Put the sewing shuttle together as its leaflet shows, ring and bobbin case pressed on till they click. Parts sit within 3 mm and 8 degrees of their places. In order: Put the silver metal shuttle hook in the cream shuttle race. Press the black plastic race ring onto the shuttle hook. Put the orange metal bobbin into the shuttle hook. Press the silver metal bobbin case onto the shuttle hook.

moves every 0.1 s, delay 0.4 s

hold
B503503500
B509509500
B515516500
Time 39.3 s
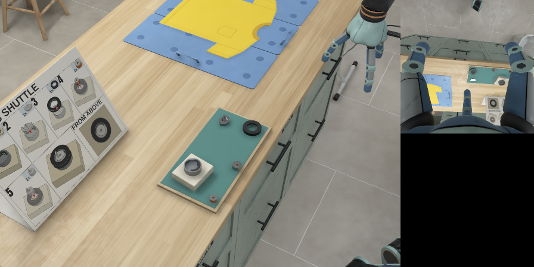C547 R600704499500600500419500441142t500418647i571541647m429541647e673626453

B518518500
B514514500
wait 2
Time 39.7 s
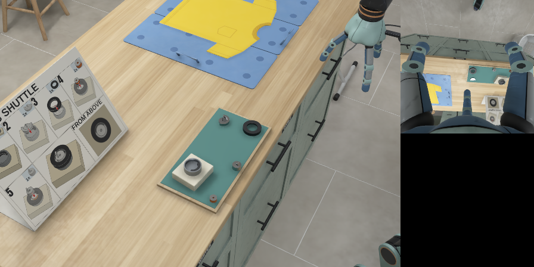C547 R596704499500600500420500441142t500418647i571541647m429541647e668626454

hold
hold
hold
hold
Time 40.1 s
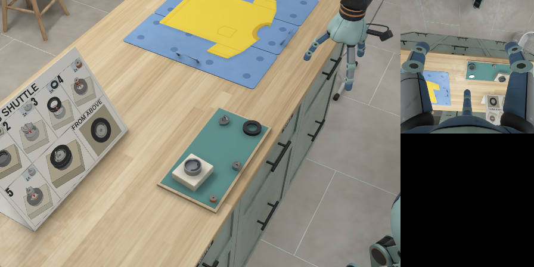C547 R589705500501600500420501441142t500418647i571541647m429541647e662626455

hold
R495502502500503500500t500503500i497498500m503498500
R486504504500507501500t500512500i490494500m510494500
R479507506500513501500i490494500m510494500
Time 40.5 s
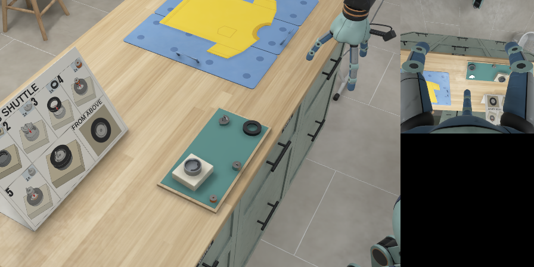C547 R590704500500600500420500441142t500418647i571541647m429541647e663626455

R475509508500518500500t500510499i491495499m509495499
R470511510500521500500t500507499i491495499m509495499
R467513510500522500500t500506500i490495500m510495500
R466514510500522500500t500506500i489494500m511494500
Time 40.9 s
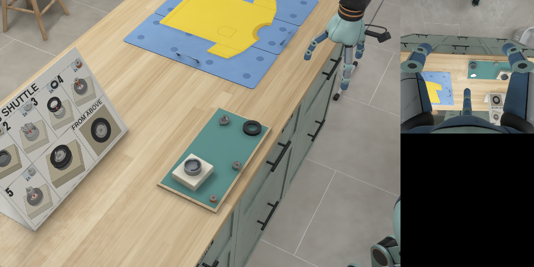C547 R585706501500600500414500449128t500428647i562536647m438536647e659627457

R467515510500521501500t500506500i489494500m511494500
R467515510500521501500t500507500i490494500m510494500
R467516510500522501500t500508500i490494500m510494500
R467517510500522501500t500508500i490494500m510494500
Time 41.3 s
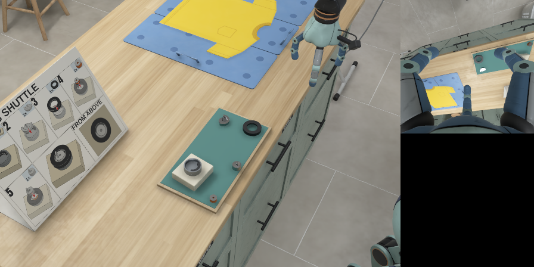C547 R571711505501600500402501480106t500436647i551530647m449530647e646630464

R468518510500521500500t500509500i490494500m510494500
R468519510500522500500t500509500i490494500m510494500
R469520510500522501500t500511500i490494500m510494500
R470521509501521501500t500512500i490494500m510494500
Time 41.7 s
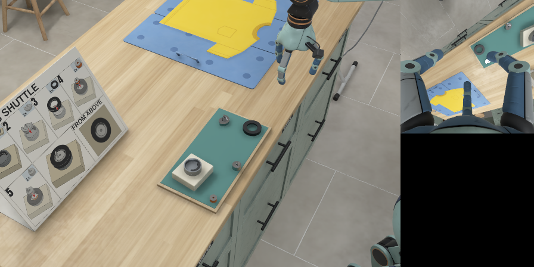C547 R557718510500600500401500512081t500445646i539523647m461523647e632635471

R471521509501521501500t500512500i490494500m510494500
R471523509500522501500t500512500i490494500m510494500
R472524509500521500500t500512500i489494500m511494500
R474526508500521500500t500512500i491495500m509495500
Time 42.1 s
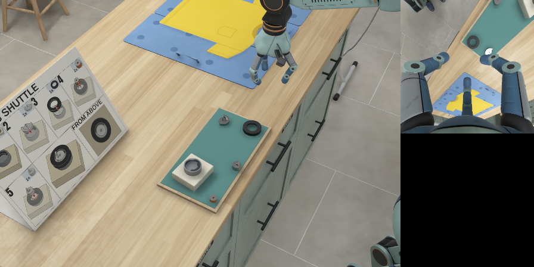C547 R543727514500600500410500543055t500458646i528516647m472516647e619644476

R475528508500522501500t500512500i495497500m505497500
R477528507500522501500t500512500i497498500m503498500
R479530507501522501500t500504499i493496497m507496497
R481532506501521500500t500513493i480488488m520488488
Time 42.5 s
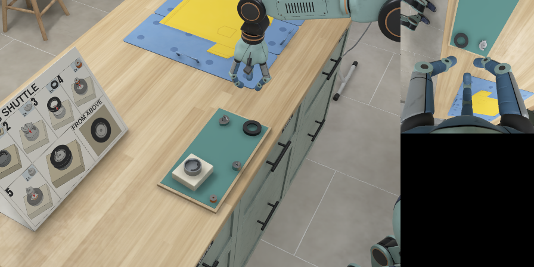C547 R531738517501600500429501570028t500473647i516510647m484510647e607655481

R484532505500521500500t500504498i495497497m505497497
R489531503500522501500t500512495i489493493m511493493
R493528502500522501500t500515492i482491486m518491486
R496522502500521500500t500496502i502503502m498503502
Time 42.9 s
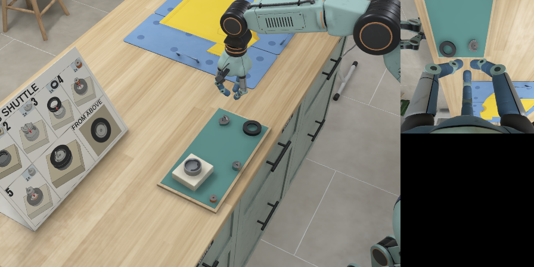C547 R522751520501600500455500589007t500484645i508505644m492505644e598666484

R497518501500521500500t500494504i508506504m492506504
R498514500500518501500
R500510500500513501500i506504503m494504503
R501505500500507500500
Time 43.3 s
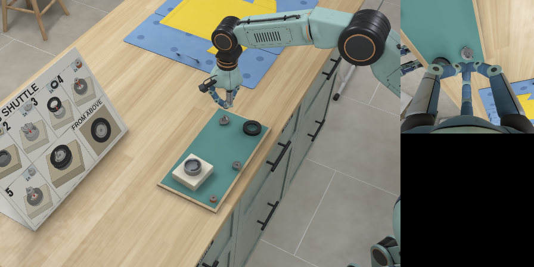C547 R518762521501600500486500599000t500490642i506501642m494501642e593674486

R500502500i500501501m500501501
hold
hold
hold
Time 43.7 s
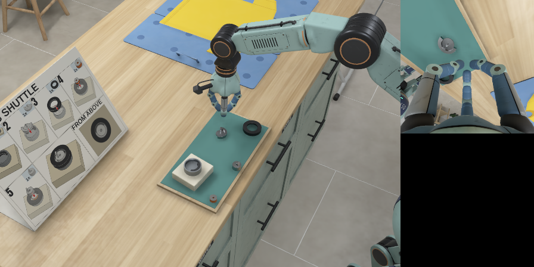C547 R518767521500600500506500600014t500485646i513507646m487507646e593676486

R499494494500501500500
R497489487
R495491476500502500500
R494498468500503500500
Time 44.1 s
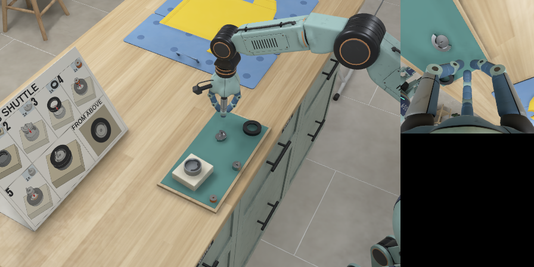C547 R518767521500600500507500600014t500484646i513508647m487508647e592676486

R495505470500504500500
R496510476500503500500
R497512486500503500500
R499511494
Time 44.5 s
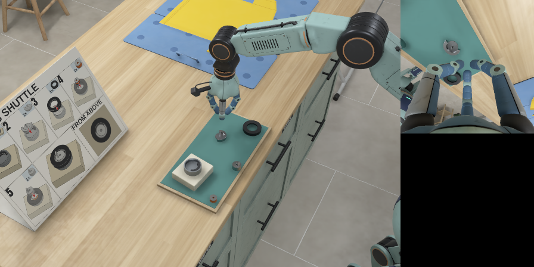C547 R516764512500600500510500600014t500484646i513508647m487508647e593672482

R500507498500501500500
hold
R500500500
hold
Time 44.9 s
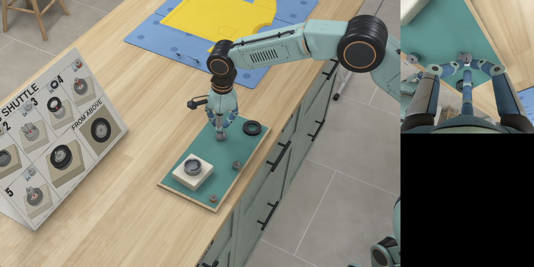C547 R515769505500600500514500599014t500484646i513508647m487508647e591672479

hold
R500502500
R500505499
R500509499
R500511500
R499509501
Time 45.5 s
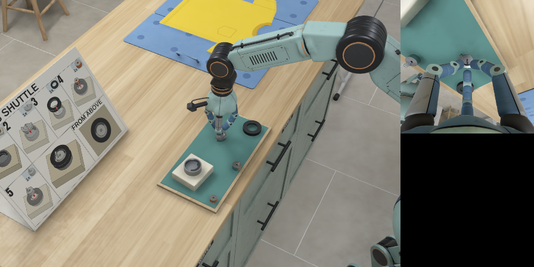C547 R515769505500600500514500599014t500484646i513508647m487508647e591673479

R499505500
R500502500
hold
Rm499500500
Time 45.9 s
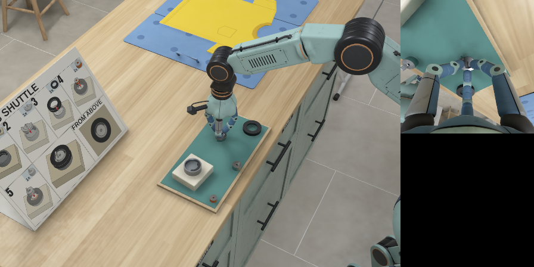C547 R515773504500600500514500599014t500484646i513508647m487508647e590674479

R500501500
Rt500505500i496497500m504497500
Rm503498500
Ri495497500m504498500
Rt500504500i495497500m504498500
Rt500504500i495497499m504498500
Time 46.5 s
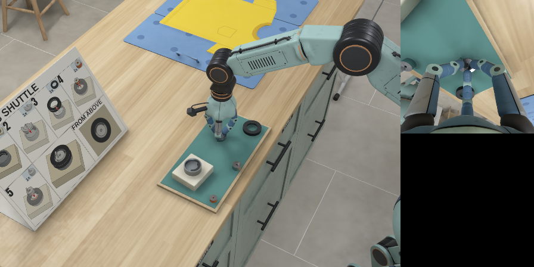C547 R515774504500600500514500599013t500485646i513508647m488507646e590675479

Rt500504500i495497499m504497500
Rt500500499i498499499m501499499
Rt500503498i494497496m505497496
Rt500506496i490495493m510495493
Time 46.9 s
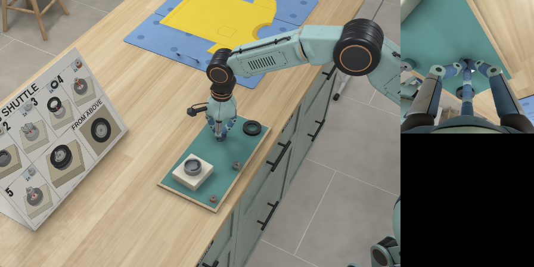C547 R515774504500600500514500599002t500491646i508504647m492505647e590675479

Rt500509496i488494493m512494493
Ri490494494m511494494
R500498500500499500500
R499490498500491500500
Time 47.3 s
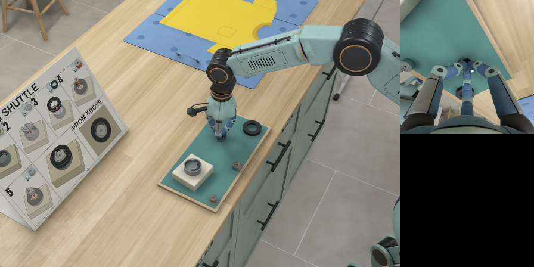C547 R515774504500600500514500599001t500491646i507503647m492504647e590675479

R498481496500482500500
R495476492500470500500
R493476487500460500500
R490479483500456500500
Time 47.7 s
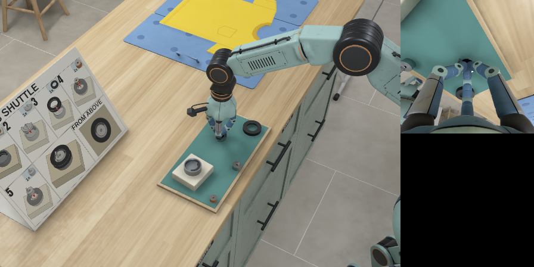C547 R515773504500600500512500599000t500492646i506503646m493504646e590674479

R489483481500455500500
R488486478500455500500
R488489477500456500500
R487492476500456500500
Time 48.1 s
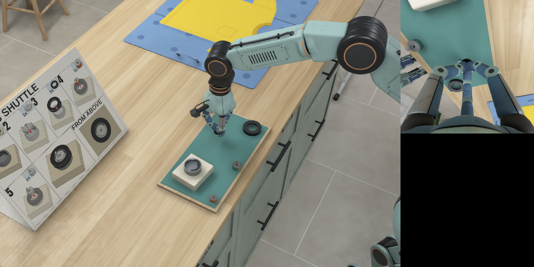C547 R512764500500600500464500593000t500492646i506503646m493504646e591671476

R486494476500456500500
R486496475500456500500
R486498475500455500500
R486500476500456500500
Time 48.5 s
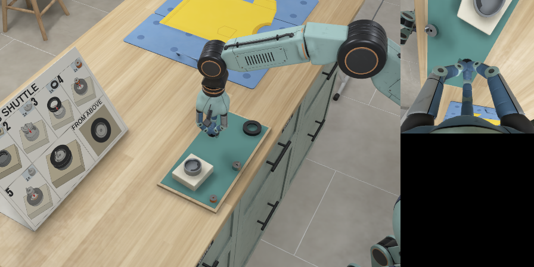C547 R507758490500600500414500551000t500492646i506503646m493504646e589672471

R486503476500456500500i490496494m510493493
R487506476500456500500
R488509477500457500500
R491511484500463501500
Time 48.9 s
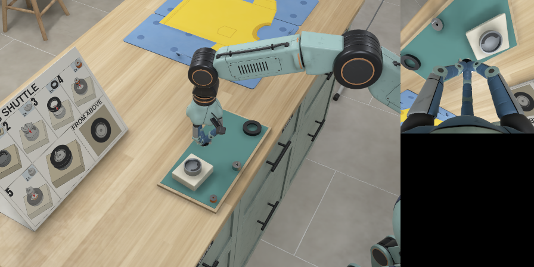C547 R501756480500600500401500487000t500492646i506503646m493504646e585676465

R494512491500471501500
R498507497500484500500
hold
R500500500500499500500
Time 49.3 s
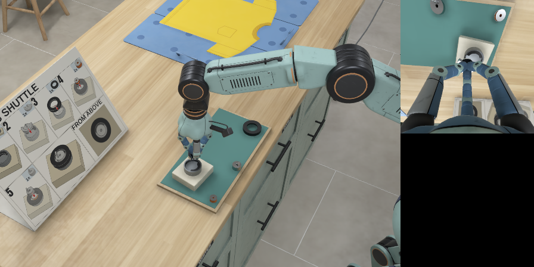C547 R497759471500600500424500436000t500492646i505503646m493504646e582681462

hold
hold
R501501499500503500500
R501503499500506500500
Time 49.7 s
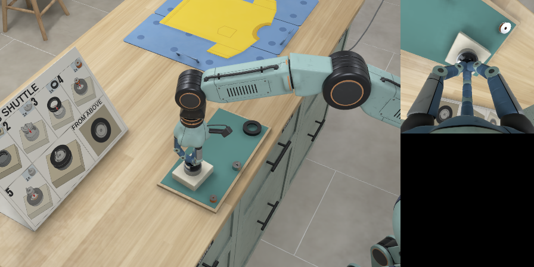C547 R495762468500600500444500417000t500492646i505503646m493504646e580683460

R500504499t500508495i491495495
R500504500
R500505500
R500505500
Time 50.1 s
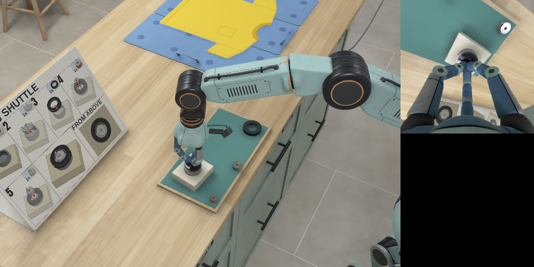C547 R495762468500600500442500419000t500492646i505503646m493504646e581683460

R500505500
R500504500
R500503500
hold
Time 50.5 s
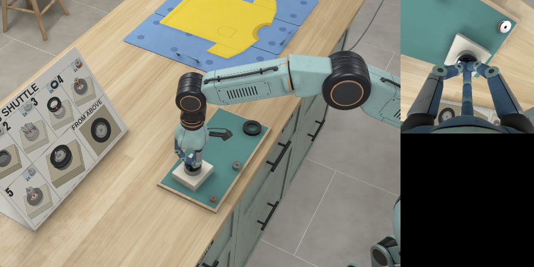C547 R495764468500600500440500420000t500492646i506503646m493504646e580683460

hold
hold
Rt500504498i495497497m505497497
Rt500501500i499500500m501500500
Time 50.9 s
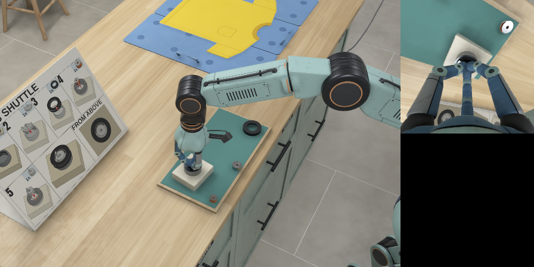C547 R495766468500600500440500420000t500492646i506503646m493504646e580684460

Rt500498500i502501500m498501500
Rt500498500m498501500
hold
Ri501501500
hold
Ri503502500
Rt500499500m499501500
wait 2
R505492505t500487500i510506500m489506500
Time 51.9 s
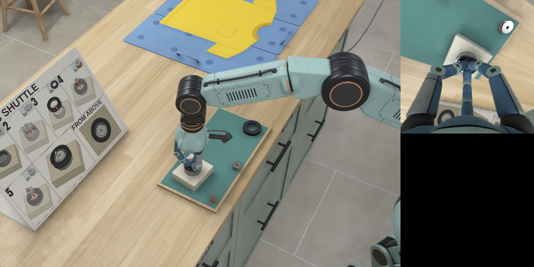C547 R495766468500600500440500420004t500490646i508505647m491505646e580684460

R511484511500499500500t500475501i520512500m479512501
R520482520500497500500t500470500i526515500m474515500
R529485528500496500500t500479500
R535489534500496500500
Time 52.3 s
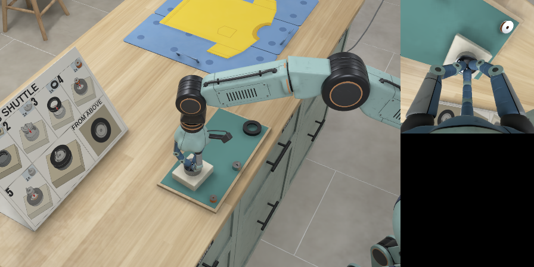C547 R496765469500600500440500420010t500487646i512507646m489507646e581682461

R537494535500496500500
R537498536500496499500m498501500
R537501537500496499500
R537504537500495500500
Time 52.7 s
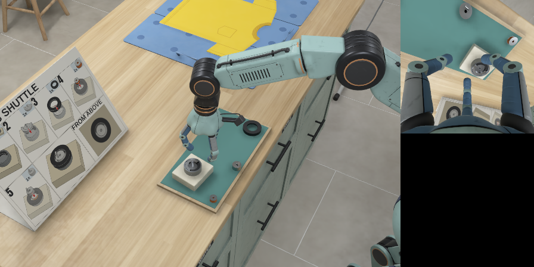C547 R505759478499600500444500417065t500459646i535520647m466520646e587672465

R537507536500495500500
R535511535500496499500
R532515531500496499500
R526519525501496499500
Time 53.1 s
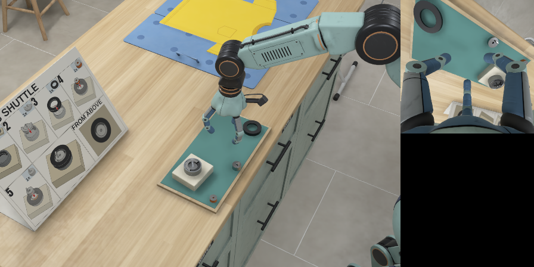C547 R523759496499600500450499413070t500457646i538522647m463521646e600659474

R518521518501496500500
R510519510500496500500
R505515505500497500500
R501508501
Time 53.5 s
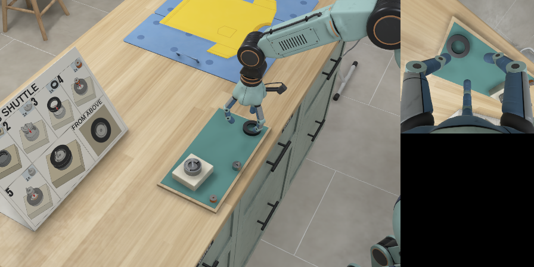C547 R537765510500600500456500410070t500457646i538522647m463521646e605656481

hold
hold
R500500500
R500501500
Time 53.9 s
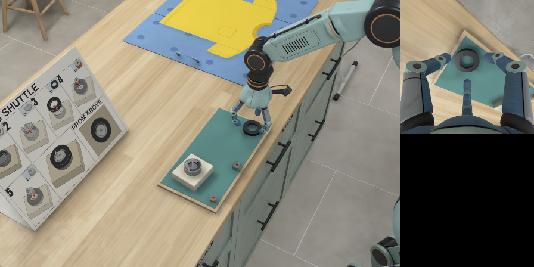C547 R540771513499600500460499409070t500457646i538522647m463521646e605658483

R500506500
R501511500
R501512500
R500509500
hold
